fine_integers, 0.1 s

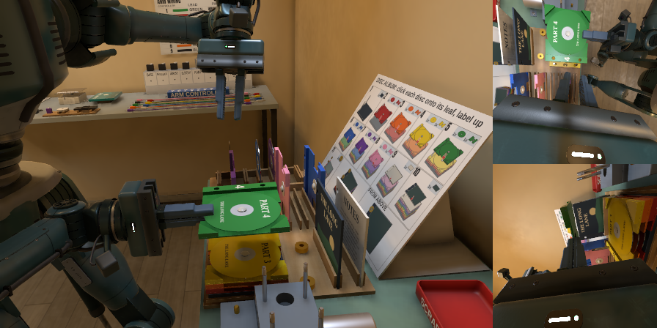R 389 11 136, 94 35 1, 1 0 -100, 0. L 389 142 261, 3 -39 -92, -98 -19 5, 18. Base. Camera 603 -435 421, -28 88 -39, 96 29 -5
38911,1108,13575,-13481,9353,-9456,17,38938,14155,26068,21895,-17821,3896,1815,0,0,0

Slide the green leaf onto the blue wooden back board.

39188,1356,11755,-13501,9412,-9390,33,39688,13840,25210,23578,-17634,2840,1815,12,0,-1
